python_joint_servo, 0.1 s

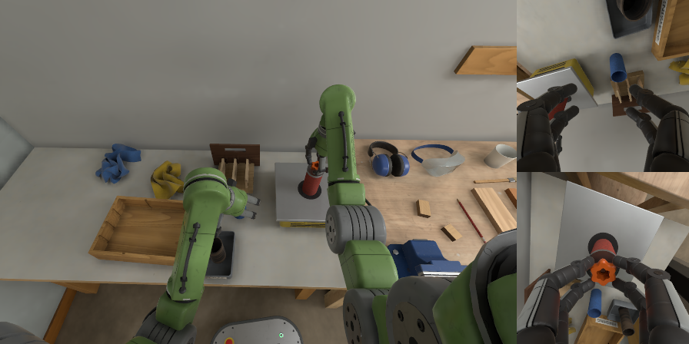R joints 8 9 57 48 62 -150 -136, 567 -266 150, 0 0 -100, -98 -18 0, 24, tips 18 -19 147, 18 21 146, -18 21 146, -18 -20 146. L joints -28 -9 28 117 54 -140 -36, 447 5 167, 39 -20 -90, 46 89 0, 72, tips 19 44 146, 18 -44 146, -18 -44 146, -18 44 146. Torso joints 824. Base. Camera 107 -10 767, 59 -7 -80, -13 -99 0
right.servo_j([0.138, 0.158, 0.988, 0.839, 1.076, -2.618, -2.379])
right.gripper.move(0.024)
right.move_thumb(0.018, -0.019, 0.147)
right.move_index(0.018, 0.021, 0.146)
right.move_middle(-0.018, 0.021, 0.146)
right.move_ring(-0.018, -0.020, 0.146)
left.servo_j([-0.487, -0.161, 0.481, 2.044, 0.940, -2.446, -0.622])
left.gripper.move(0.072)
left.move_thumb(0.019, 0.044, 0.146)
left.move_index(0.018, -0.044, 0.146)
left.move_middle(-0.018, -0.044, 0.146)
left.move_ring(-0.018, 0.044, 0.146)
torso.move(0.824)
base.move(0.000, 0.000, 0.000)

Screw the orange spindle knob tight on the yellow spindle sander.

right.servo_j([0.138, 0.157, 0.989, 0.840, 1.076, -2.618, -2.379])
right.gripper.move(0.017)
right.move_thumb(0.018, -0.014, 0.147)
right.move_index(0.018, 0.017, 0.146)
right.move_middle(-0.018, 0.017, 0.146)
right.move_ring(-0.018, -0.015, 0.146)
